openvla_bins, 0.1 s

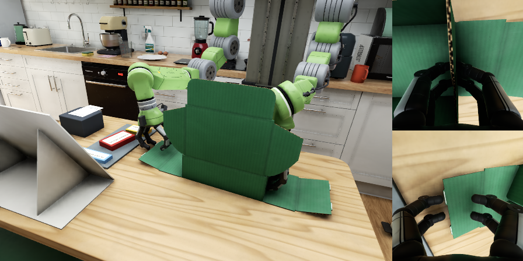R -132 63 861, 19 93 32, 86 0 -50, 46, tips 18 -31 130, 18 31 131, -18 31 131, -18 -32 131. L 207 152 698, -2 89 46, 88 23 -41, 0, tips 19 1 144, 18 -12 144, -18 -9 143, -18 5 142. Base. Camera 1309, 3 -90 -44

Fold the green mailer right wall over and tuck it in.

126 131 126 128 125 126 95 128 128 128 128 128 128 128 128 128 128 128 128 128 128 128 128 128 128 0 128 128 128 128 128 128 128 128 128 128 128 128 128 128 128
